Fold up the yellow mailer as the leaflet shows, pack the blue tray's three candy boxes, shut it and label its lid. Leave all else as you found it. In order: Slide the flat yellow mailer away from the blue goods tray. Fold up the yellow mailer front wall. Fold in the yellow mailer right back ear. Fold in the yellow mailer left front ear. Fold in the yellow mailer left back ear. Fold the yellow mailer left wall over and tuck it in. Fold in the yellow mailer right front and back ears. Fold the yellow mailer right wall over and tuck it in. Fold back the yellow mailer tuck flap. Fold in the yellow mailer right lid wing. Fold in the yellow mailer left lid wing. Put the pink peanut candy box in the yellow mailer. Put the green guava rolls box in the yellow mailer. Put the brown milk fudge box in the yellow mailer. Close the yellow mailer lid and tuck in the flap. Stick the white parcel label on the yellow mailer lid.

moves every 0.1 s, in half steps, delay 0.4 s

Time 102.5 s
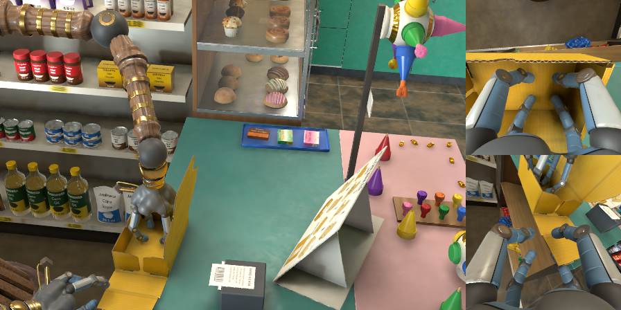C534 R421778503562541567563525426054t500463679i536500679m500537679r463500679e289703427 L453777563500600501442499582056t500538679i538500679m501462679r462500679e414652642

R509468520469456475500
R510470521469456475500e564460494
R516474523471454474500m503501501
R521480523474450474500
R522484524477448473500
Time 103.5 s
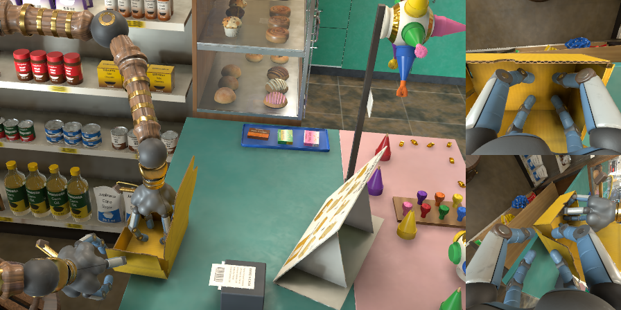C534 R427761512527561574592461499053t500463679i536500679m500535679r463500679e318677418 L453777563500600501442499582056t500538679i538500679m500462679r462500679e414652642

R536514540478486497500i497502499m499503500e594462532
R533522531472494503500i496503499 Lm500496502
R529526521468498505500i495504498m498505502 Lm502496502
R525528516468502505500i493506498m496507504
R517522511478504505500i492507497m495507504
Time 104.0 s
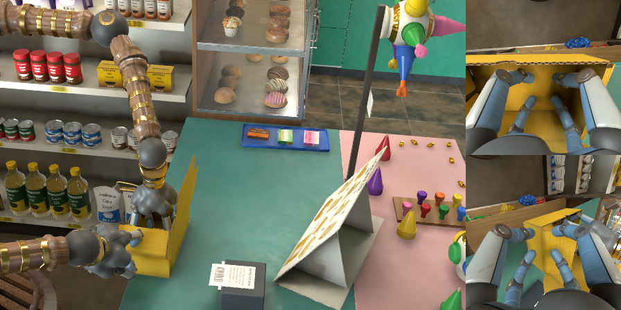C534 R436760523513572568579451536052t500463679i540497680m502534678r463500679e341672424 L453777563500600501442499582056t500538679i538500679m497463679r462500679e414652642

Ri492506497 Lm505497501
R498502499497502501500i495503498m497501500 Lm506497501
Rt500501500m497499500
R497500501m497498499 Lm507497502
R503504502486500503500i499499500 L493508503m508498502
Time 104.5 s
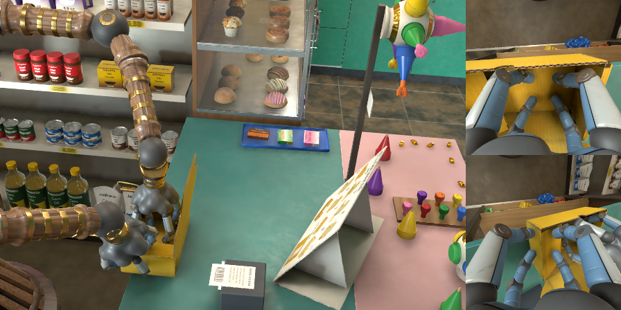C534 R442766527509586551580463548057t500463679i537501679m501539680r463500679e363657434 L453777563500600501442499581056t500538679i538500679m496462679r462500679e414652642

R515510503470496506500i500498501m497497499e576440556 Lm508498502
R523512505460494507500i501497501m496497499 L493510503m508498502
R523514505458494506500i501497501m496497499 L495512504m508497502
R518516505461494505500i501497500 L493512503
R517520504463496505500
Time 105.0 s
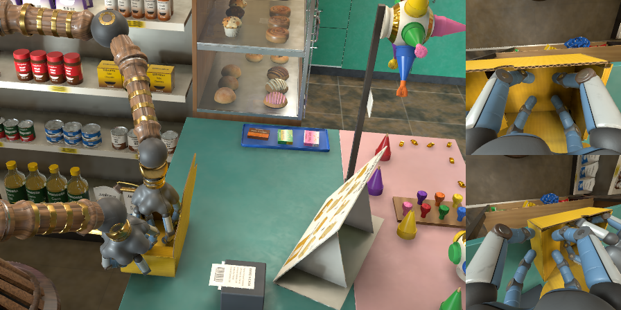C534 R443767527508590544580468551056t500464679i534503677m501539679r463500679e367654436 L453777563500600502442499581057t500538679i538500679m498462679r462500679e414652642

R514524504467498503500 L493512503m503496502
R508526505475500502500i500499500m498498500e539520554 Li500499501r501500500
R502520504484500502500e520530528 Lm501495503
Re510518514 Lm500495503
Rm499499500 Lm499495503
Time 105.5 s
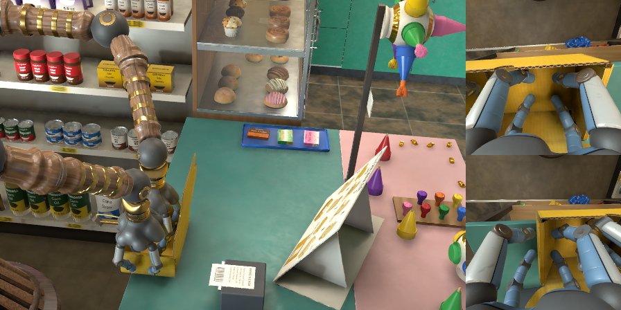C534 R449772527501600510578493563054t500464679i536500679m499537678r463500679e388640458 L453778563500600501442499581055t500538679i537501678m503463678r462500679e414652642

Li501499501m499494503
Rt500502500i499500500m500499500r501500500 Lm498494503
Rt500505500i500501500m501500500r505500500 Li502499502
R497498501t500505500 Li503499502m497494503
Rt500505500r505500500 Lr501501500
R498500499t500505500r505500500 Lm497493503
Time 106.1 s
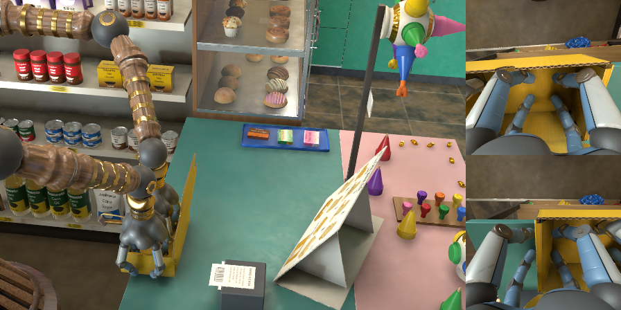C534 R449776527500600500577500563053t500464679i536500679m499536679r463500679e393642465 L453778563500600501442499582055t500538679i536500678m503463678r462500679e414653642

R498500499t500505500i500499500r505500500 Lm496493503
R498498499t500505500r505500500 Li505499502
R498498499t500506500r505500500
R498498499t500501500r505500500 Li506499502m495492503
R498498499r506500500
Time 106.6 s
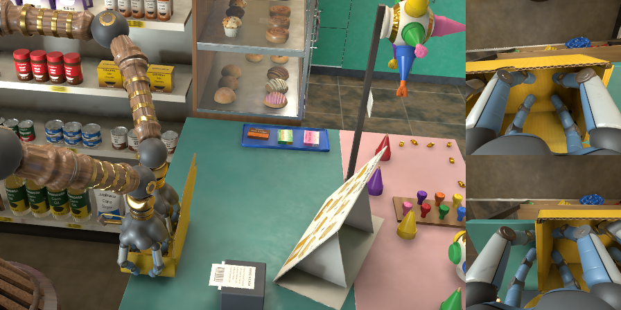C534 R449775527500600500578500563047t500471679i537501679m500537679r470500679e393642465 L453778563500600501442499582055t500538679i536500679m502463678r463500679e414653642

R498498499r506500500
R498498499t500509496i490499496m500489496r510500495 Li507499502m494492504
R498498499t500518491i475499489m499475489r523500486 Lr499500500
R498498499t500526485i463499480m499463480r534500476 Li508499502m493492504
R499498497t500520488i470497484m497470484r527502481 Lm493491504
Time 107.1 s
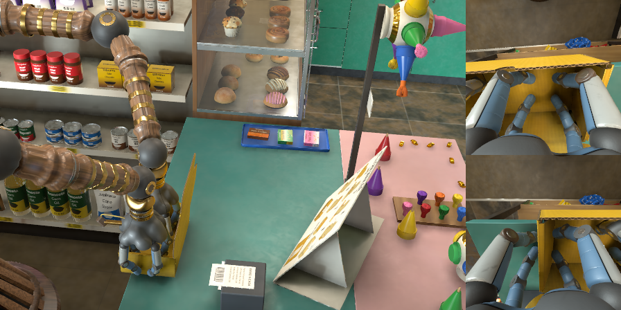C534 R449775526500600500578500563044t500474679i538501679m501538679r476500680e392642464 L453778563500600501443499582055t500538679i536500678m502463678r463500679e414653642

Rt500515491i482494491m494482491r518505488
Rt500512493i493493497r515504490 Lm494490504
R498492506t500510494i498493500m494497499r513503492 Lm494490504
Ri496496499m496495498
Rt500505497i498497499m498497499r506501496 Lm493489504
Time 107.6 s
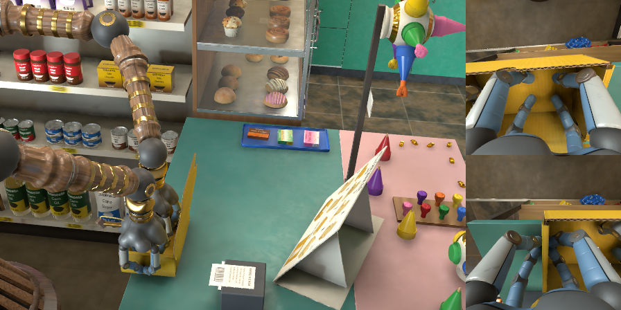C534 R449776525500600501578500563011t500487674i517504670m503518670r490498672e392643463 L453778563500600501443499582055t500538679i538500678m501464678r462500679e414653642

R499494504500502500500t500500499i500500499m500500499r500500499 Li506500502
Rt500499499i501500499m500501499r499500499
Rt500498499i502500499m500502499r499500499 Lm493488504
Ri502500500r498501500 Li505500502
R499496504t500497500i504500501m499504501r497501500 Lr500500501
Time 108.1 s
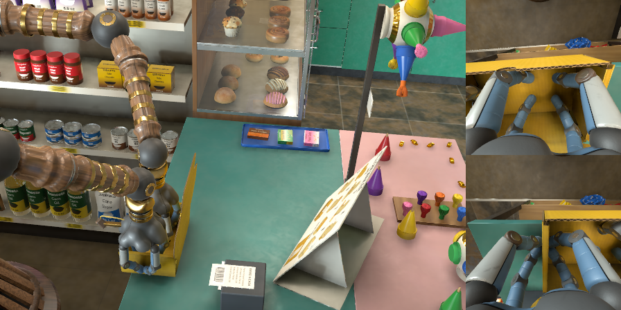C534 R449776525500600500578500563013t500487674i518504671m503519672r489498673e392642464 L453778563500600501443499582055t500538679i538499679m500464678r462500679e414653643

Rt500483503i515498505m498515505r481502504 Li505501503m493488504
Rt500476503i523497506m498523506r469503505
Rt500476503i521497506m498520506 Lm493488504
Rt500488502i513498504r486501503 Li505502502
Rt500497501i504499502m499504502 Lm495489504
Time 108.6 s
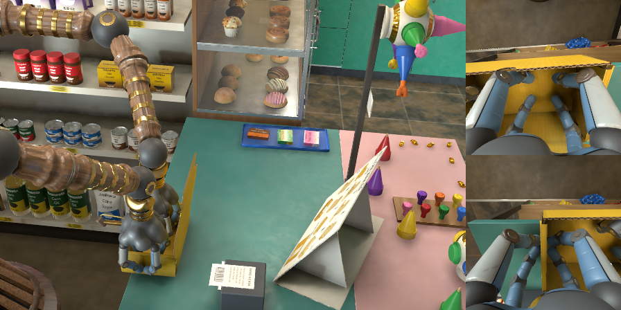C534 R449775526500600500578500562021t500481675i521504671m503522671r484497673e392642464 L453777563500600501443499582055t500538679i538499679m500463678r462500679e414653643

Ri500499501m499500501r501500501 Lm496490504
Ri498500500 Lm497490504
Ri499500500 L496514507m498491503
Rm500499500 Lm499491503r500500499
Li504502501
Lm500492503
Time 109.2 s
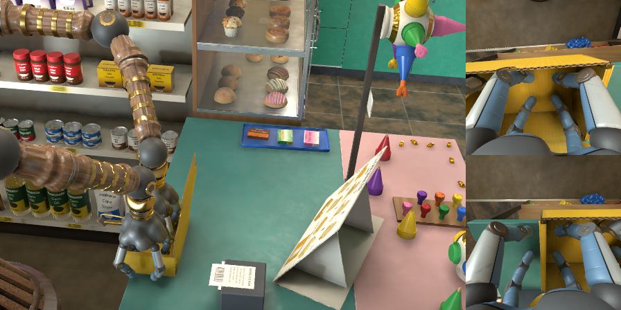C534 R449775526500600500578500562066t500458679i543500679m500543679r457500679e392642464 L453777563500600501442499582058t500538679i538500679m497461679r462500679e414653643

hold
Lm501493503
Li503502501
R497480501 Lm502494503
R497456501 Li502502501
R498442499 Lm502494504
R500440500e492464495 Li501502501m503494504
R499448494502500501500e489470491
R500454486504500501500e485480483 Lm503495503
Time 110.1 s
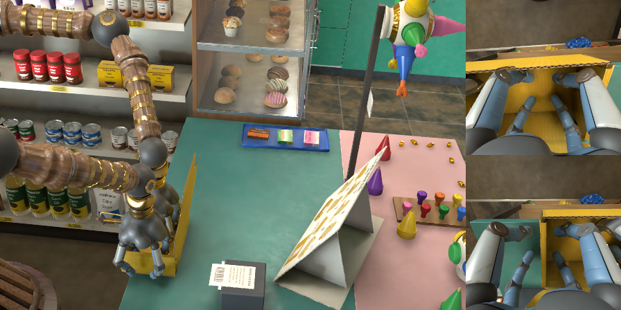C534 R449772525500600500578500562065t500458679i543500678m500542679r458500679e392641463 L453777563500600501442499582058t500538679i539500679m498461679r463500678e414653643

R500474474507500500500 Li500502501m503495503
R502498461510500499500 Lm504495503
R501514469508500498500 Li499501501
R499520490 Li499501500
R498520503 Li499501500m505495502
